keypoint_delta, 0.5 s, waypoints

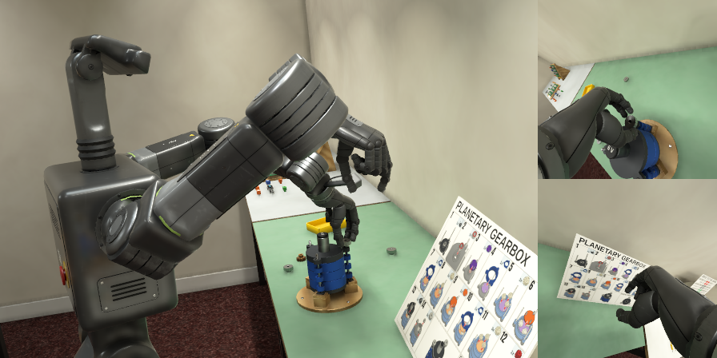R 140 275 966, 0 100 0, 94 0 -33, 21, tips 15 22 124, 15 72 126, 6 44 74, -10 40 66, -22 39 59. L 122 486 1264, 0 100 -1, -58 0 -81, 28, tips 15 -25 124, 24 -68 126, 7 -68 125, -10 -41 64, -21 -39 58. Base. Camera 628, -3 24 97, 99 12 0

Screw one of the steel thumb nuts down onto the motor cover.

R500500501505501498497501501t500500500i500499500m500500500r500500500l500499499 L500500499510501497488501509t500500500i500500500m500500500r500501501l500500500 B500500500
